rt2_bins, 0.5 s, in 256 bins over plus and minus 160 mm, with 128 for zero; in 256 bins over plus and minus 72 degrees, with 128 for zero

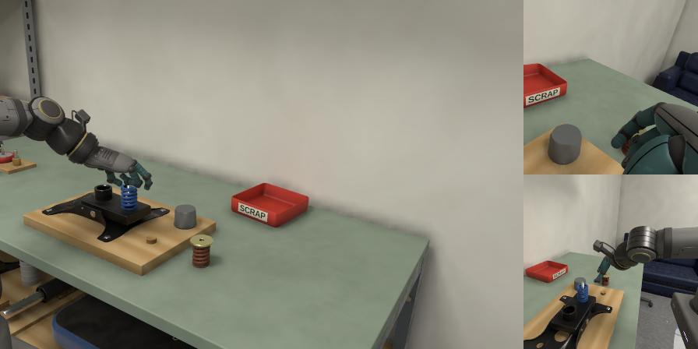R 498 91 133, 53 2 -85, 13 -99 6, 35, tips 13 7 98, 13 72 99, 5 37 62. Base. Camera -194 -507 493, 86 38 -34, 43 -90 7

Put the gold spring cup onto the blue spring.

0 129 70 122 125 153 167 150 128 128 126 128 127 127 128 129 128 128 128 128
